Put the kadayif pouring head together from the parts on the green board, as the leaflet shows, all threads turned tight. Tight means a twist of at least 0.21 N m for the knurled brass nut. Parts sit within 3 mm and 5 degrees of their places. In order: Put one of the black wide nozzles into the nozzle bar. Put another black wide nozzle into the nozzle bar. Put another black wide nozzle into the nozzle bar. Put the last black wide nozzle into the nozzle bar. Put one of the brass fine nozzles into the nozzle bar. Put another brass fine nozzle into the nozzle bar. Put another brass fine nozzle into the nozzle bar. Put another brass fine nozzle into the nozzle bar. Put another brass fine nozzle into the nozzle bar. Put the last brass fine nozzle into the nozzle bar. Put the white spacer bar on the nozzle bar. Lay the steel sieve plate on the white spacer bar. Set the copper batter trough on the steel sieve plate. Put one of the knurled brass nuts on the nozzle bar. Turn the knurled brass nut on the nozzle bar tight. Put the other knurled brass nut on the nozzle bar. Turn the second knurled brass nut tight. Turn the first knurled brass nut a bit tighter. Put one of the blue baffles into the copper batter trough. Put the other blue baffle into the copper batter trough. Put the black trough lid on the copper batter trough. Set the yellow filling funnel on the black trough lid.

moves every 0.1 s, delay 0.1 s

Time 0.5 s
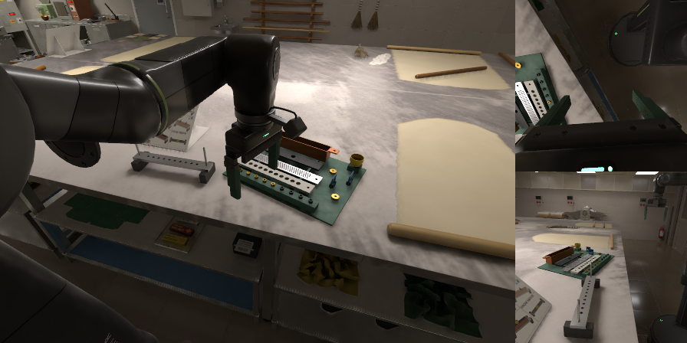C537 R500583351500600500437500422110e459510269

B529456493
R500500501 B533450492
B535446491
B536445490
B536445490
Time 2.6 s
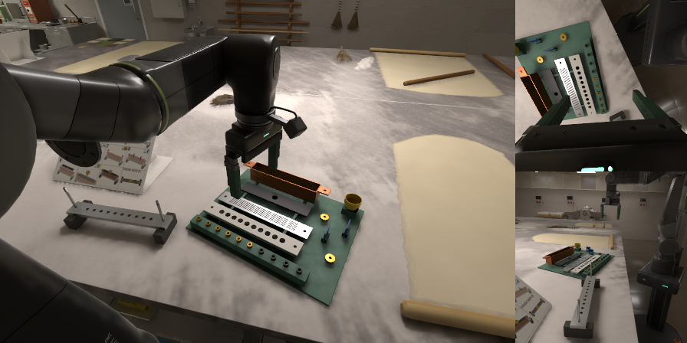C537 R501583351500600500437500422110e460510270

R513523497500498500500
R518534496500498500460
R520541495500498500462
R521544495500497499500
R521546495500497499500
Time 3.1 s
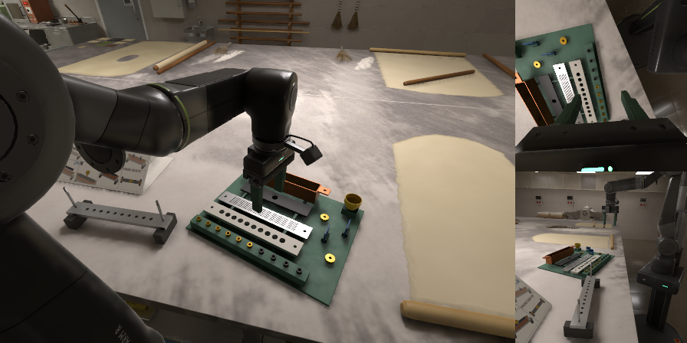C537 R509598350499600500440499420070e462510275

R521546495501497499500
R521546495501497499500
R520546495500497500500
R520546496500498500500
R519546496500498499500
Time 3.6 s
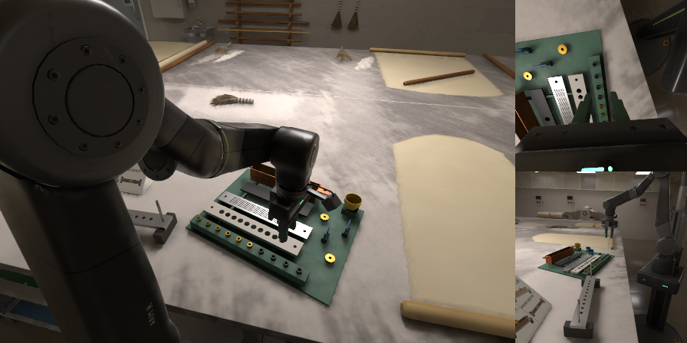C537 R520623347499600500444499417032e471513289

R517543496500497499500
R515539496
R511530497501498499500
R506520498
R501509498
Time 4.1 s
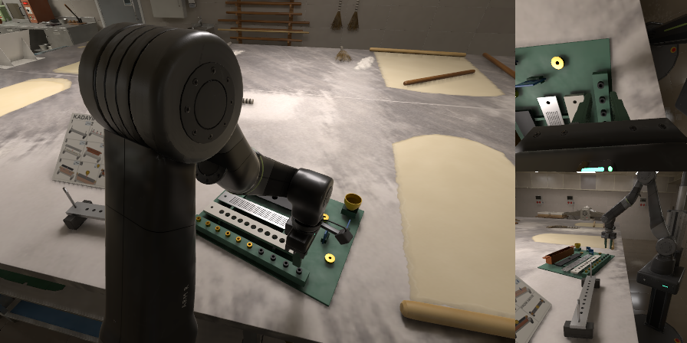C537 R529646345500600500448500415032e482519303

hold
R499499500
hold
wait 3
R498499499
hold
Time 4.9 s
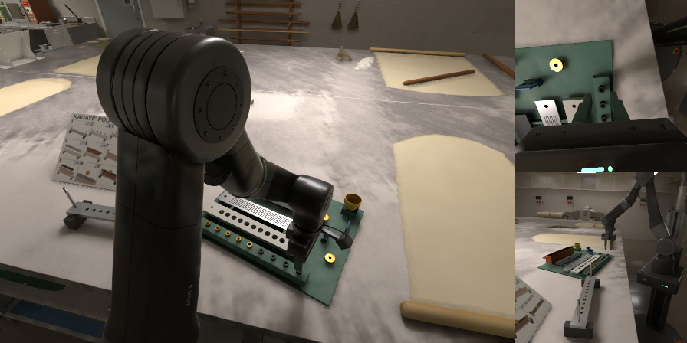C537 R530648345500600500448500414032e484520305

hold
hold
R500507500
R500515500
R499518500
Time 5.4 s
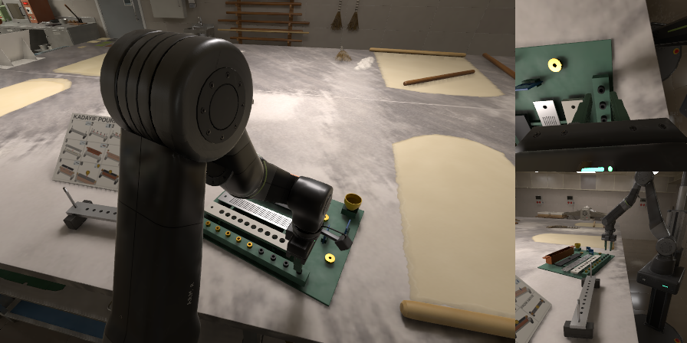C537 R530650345500600500448500414032e484520305

R499517499
R499514499
R499511499
R499506499
hold
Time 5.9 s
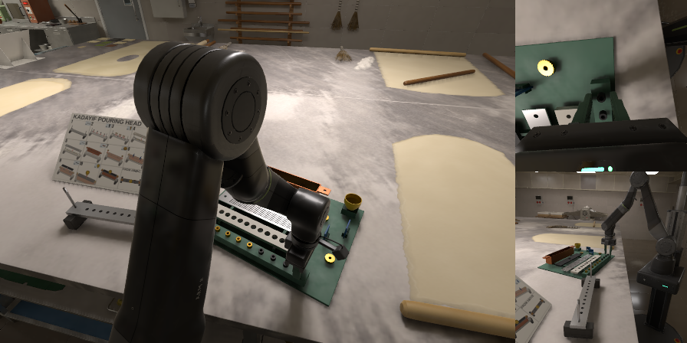C537 R530658345500600500448500414032e488524311

hold
R499500500500500500468
hold
hold
R499499499
hold
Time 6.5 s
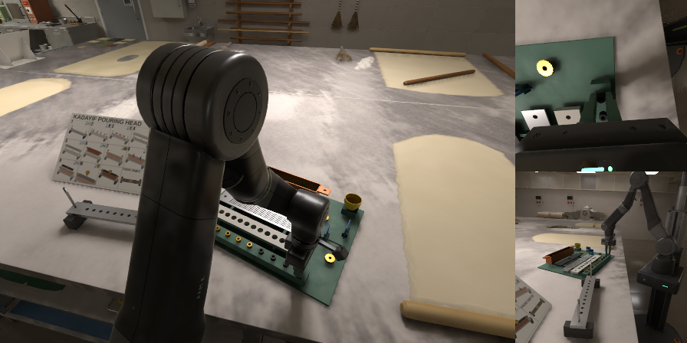C537 R530658345500600500448500414015e488524311

hold
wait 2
R499491500
R499481500
R499469499
R497463499
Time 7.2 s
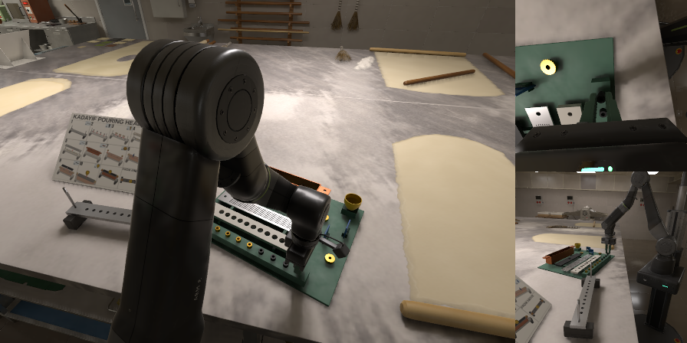C537 R530654345500600500448500414015e486522308

R486467501500499500500
R472477504500498500500
R459486506499497500500
R450491508500496501500
R445494508500496501500
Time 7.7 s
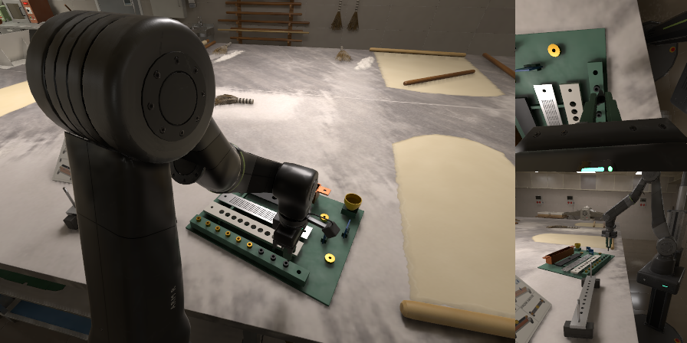C537 R519640347501600500450500413015e475516298

R444496508500496500500
R444498509500495500500
R444499510500495501500
R445499510500496501500
R445499511501496501500
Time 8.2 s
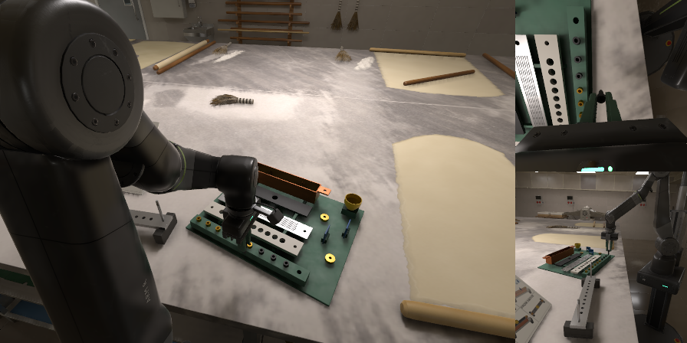C537 R490638352501600499458500409015e463513293

R445500512501495501500
R445501512500495501500
R445502513500496501500
R446502515500496501500
R446502516500495501500
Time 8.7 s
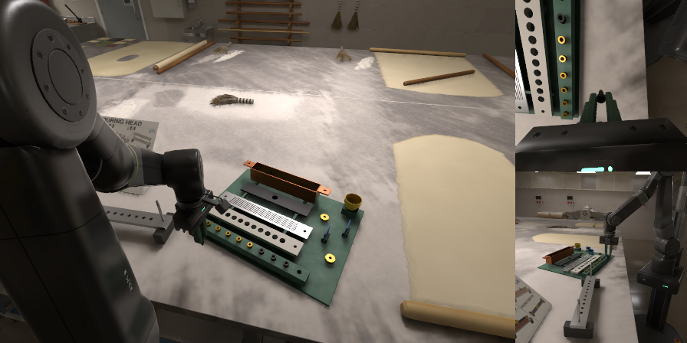C537 R461638358501600500465500406015e454513294

R446503517500496501500
R447503519500496501500
R449504522500495501500
R450505525500495501500
R453506529500496501500
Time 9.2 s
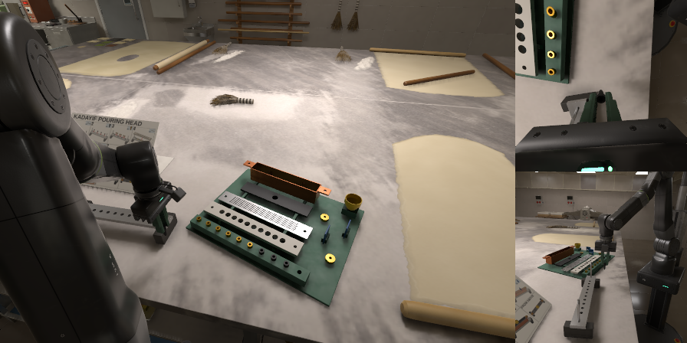C537 R433640368500600500474500404015e443517303

R462506534501496501500
R473507536501496500500
R487506531
R497504522500498501500
R502501511
